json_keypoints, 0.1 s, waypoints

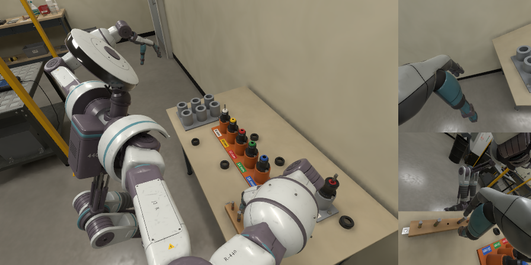R 290 -551 162, 1 2 -100, -59 81 1, 20, tips 21 30 153, 22 87 155, 9 54 93. L 603 587 330, 0 0 -100, -100 0 0, 119, tips 22 14 152, 30 -130 154, 6 -130 154. Camera -47 -740 916, 44 59 -68, 74 -66 -10
{"right": {"points": [289.3, -553.2, 281.7, 301.9, -567.2, 161.5, 278.2, -534.9, 161.9], "thumb": [21.3, 29.8, 153.3], "index": [22.2, 86.6, 155.1], "middle": [8.8, 53.9, 92.9]}, "left": {"points": [602.6, 587.2, 450.0, 533.2, 587.1, 329.9, 672.2, 587.1, 330.0], "thumb": [21.6, 13.5, 151.9], "index": [29.9, -129.7, 153.6], "middle": [5.8, -130.2, 154.5]}}

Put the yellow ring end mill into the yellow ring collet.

{"right": {"points": [232.9, -626.8, 253.6, 247.8, -640.6, 133.7, 218.5, -613.2, 133.6], "thumb": [21.3, 29.0, 153.4], "index": [22.0, 86.4, 155.1], "middle": [8.8, 54.0, 93.1]}, "left": {"points": [602.8, 586.7, 450.4, 533.2, 586.7, 330.4, 672.2, 586.7, 330.3]}}
